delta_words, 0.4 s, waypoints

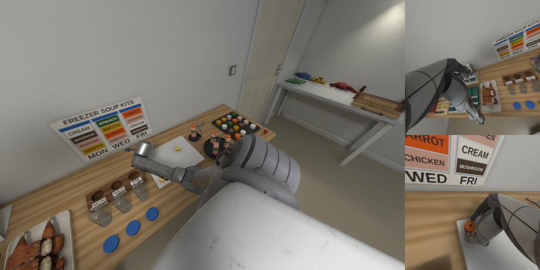R -387 732 582, -30 96 0, -1 0 100, 22, tips 14 24 134, 16 77 136, 7 47 80, -11 43 72. L -419 129 28, 0 100 0, 86 0 -51, 104, tips 9 10 133, 25 -112 135, 6 -113 135, -11 -113 131. Base. Head -59 43. Camera 765, 0 68 73, 100 0 0

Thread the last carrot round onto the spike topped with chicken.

R down 4 close 7t501505500i501492499m500500500r501500500 L right 0 B500500500
